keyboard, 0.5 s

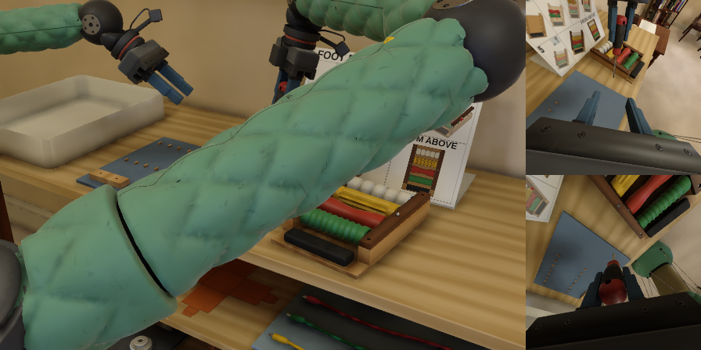R 36 376 1075, -25 97 -5, 33 3 -94, 33. L -164 363 1112, 75 64 -19, -24 0 -97, 46. Base. Camera 611, 0 44 90, 100 0 0

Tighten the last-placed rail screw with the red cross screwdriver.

R> d64 r2 s7 i4 q17 l10 x33
